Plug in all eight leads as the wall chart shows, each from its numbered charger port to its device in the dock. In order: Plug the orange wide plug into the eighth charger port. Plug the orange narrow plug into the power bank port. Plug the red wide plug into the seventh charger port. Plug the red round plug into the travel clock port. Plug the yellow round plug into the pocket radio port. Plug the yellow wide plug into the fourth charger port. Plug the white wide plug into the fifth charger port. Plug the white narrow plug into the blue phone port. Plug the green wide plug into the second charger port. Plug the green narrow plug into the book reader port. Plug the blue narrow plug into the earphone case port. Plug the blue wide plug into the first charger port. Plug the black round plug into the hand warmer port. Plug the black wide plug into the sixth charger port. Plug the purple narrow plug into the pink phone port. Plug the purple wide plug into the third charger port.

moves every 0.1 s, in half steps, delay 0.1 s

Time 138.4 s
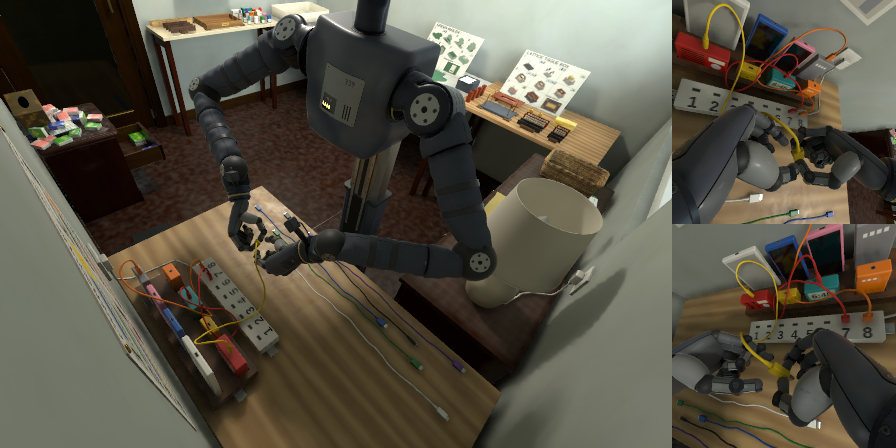C546 R468675392577550461437549439000t518535606i520555608m506545563r490542556l478542550e413621496 L471669386448540576555448565015t515474624i515432625m506456574r490460566l478461560e589630355

L494498502
hold
hold
hold
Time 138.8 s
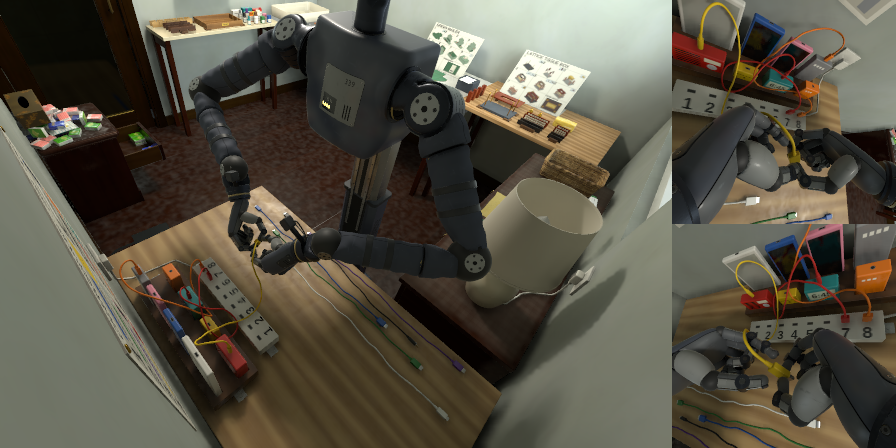C546 R468675392577550461437549439000t518535606i520555608m506545563r490542556l478542550e413621496 L469669386448540576555448565015t515474624i515432625m506456574r490460566l478461560e588631356

hold
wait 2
L496500504t500495500i500505500
L495500508500500498500
L493500510t500495500i500505500
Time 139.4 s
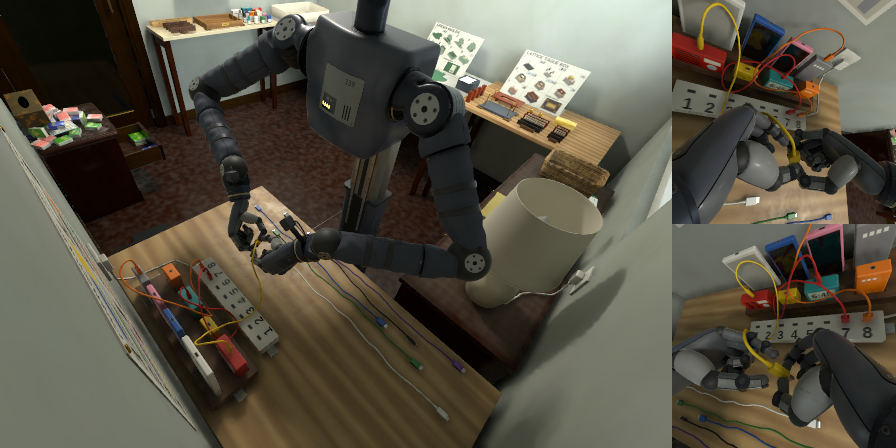C546 R468675392577550461437549439000t518535606i520555608m506545563r490542556l478542550e413621496 L469669386448540576555448565013t515473624i515433625m506456574r490460566l478461560e587631356

L493500509t500496500i500505500
Rt503512495i502488492r500501500 Lt500496500i501505500
Lt500495500i501506500
L500500500t500495500i501506500
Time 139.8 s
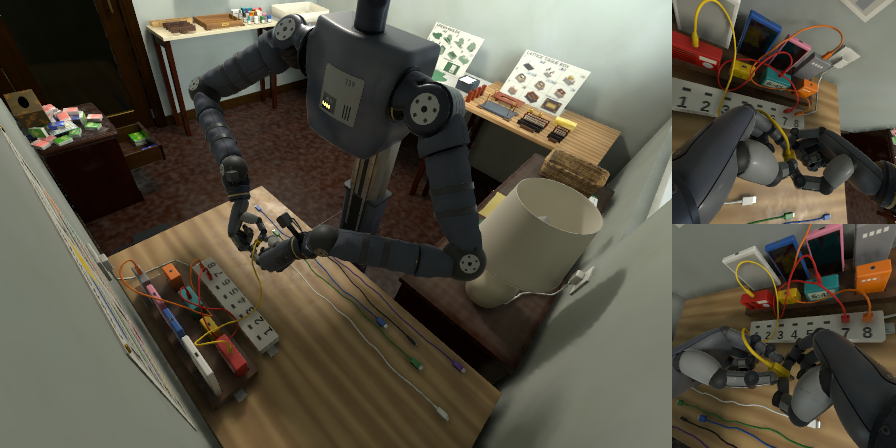C546 R468675392577550461437549439000t518535606i519555608m506545563r490543556l478542550e413621496 L467669388448540576555448565004t515467625i516440626m506457574r490460566l478461560e586632357

Lt499495500i500506500
Lt500498499i500503499
Lt500492498i501509497m501500499r500500499l501500499
Lt501487496i502513495m501500497r500500497l501500497
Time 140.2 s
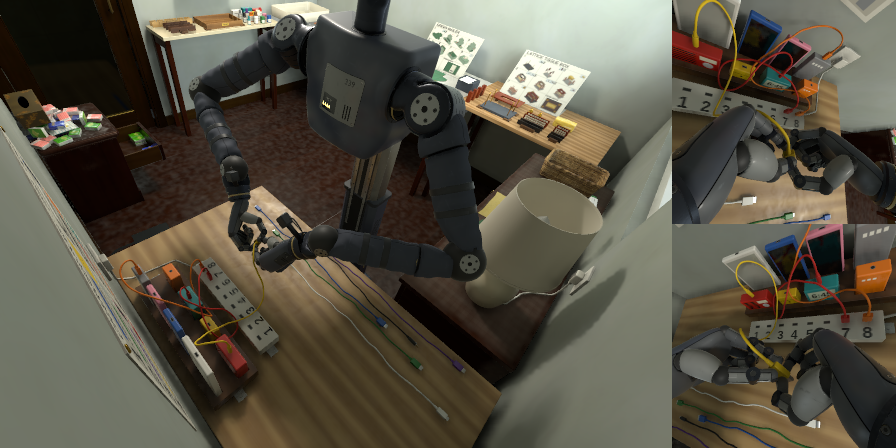C546 R468675392577550461437549439000t519535607i519555608m506545563r490543556l478542550e413621497 L467669388448540576555448565000t515464625i516443627m506457574r490460566l478461560e586632357

Lt501486496i502515495
Lm500500497r500500497l501500497
Lm500500497r500500497l501499497
Lm500500497r500500497
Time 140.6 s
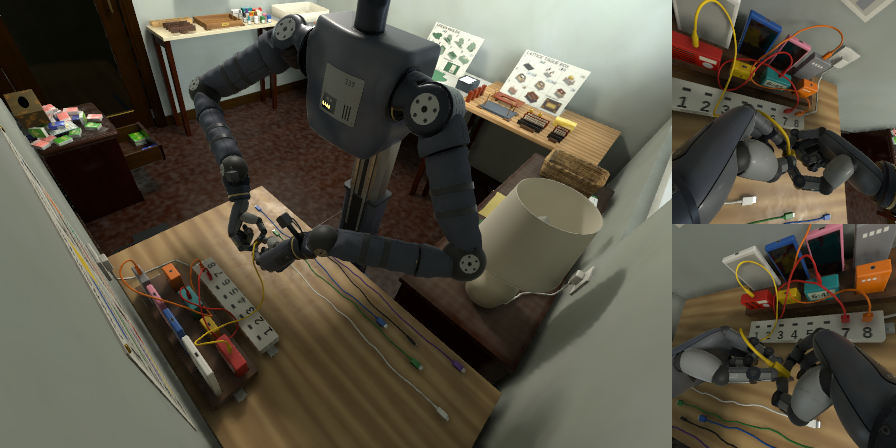C546 R468675392577550461437549439000t518535607i519555608m506545563r490543556l478542550e413621497 L467669388448540576555448565000t515463625i516445626m507456571r490460563l479461556e586632357

hold
Lm500500497r500500497l500500498
hold
Rt501509495i502491494 Lm500500497r500499497l500500498
Rt501503498i501497498
Rt500499500i500501500 Lm500500497l500499499
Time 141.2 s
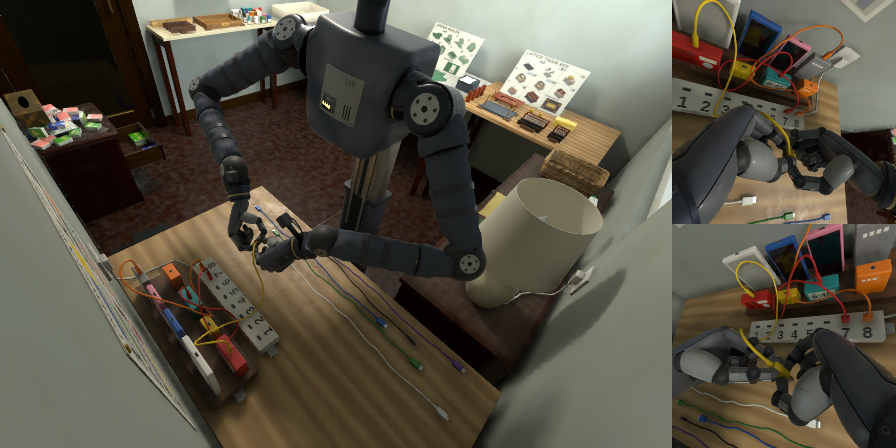C546 R468675392577550461437549439000t518535607i519555608m506545563r490543556l478542550e413621497 L467669388448540576555448565000t515463625i516445626m507456566r490460558l479460553e586632357

Rt500498500i499502500
Rt500496500i499503500 Lm500499498r500499499l500499499
Rt500496500i499504500
Rt499489501i498513500m500499505r500498503l500498504
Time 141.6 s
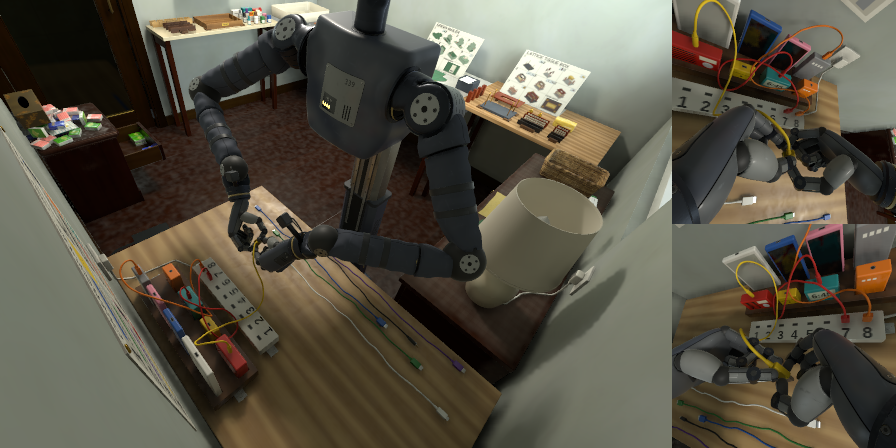C546 R468675392577550461437549439003t518533606i518557608m506545563r490543556l478542550e413621496 L467669388448540576555448565000t515464625i516445626m507456563r490459557l478459551e586632357

Rm500498507r500499503l500499503 Lr499498499l500499500
Rt499495500m500499507r500498507l501498505
Rm500500506r500500504l501499502
Rt500501499r500500504l500500502
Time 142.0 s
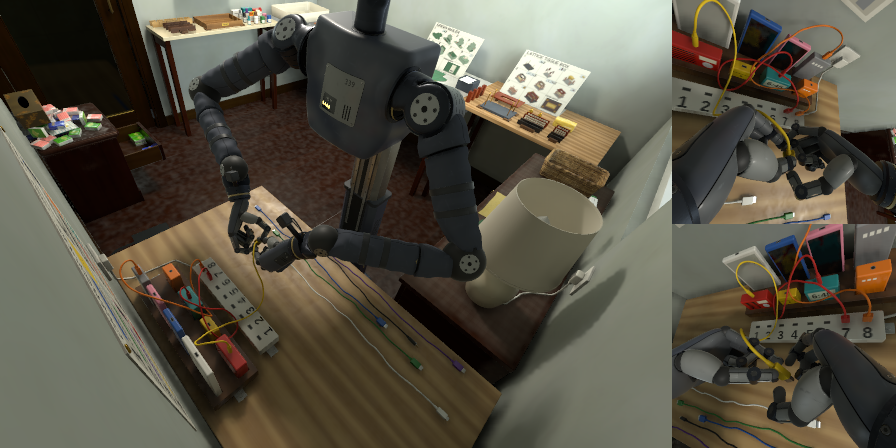C546 R468675392577550461437549439018t517522607i517569608m506543570r490541560l478540554e413621496 L467669388448540576555448565000t515464625i516445626m507455563r490457556l478458551e586633357

Rm500501503r500500502l500500502
R498502502r500500502 L502498498
R483512519m500500501r500500502 L507498484
R468522534500502502500l500500502 L510498469498502500500
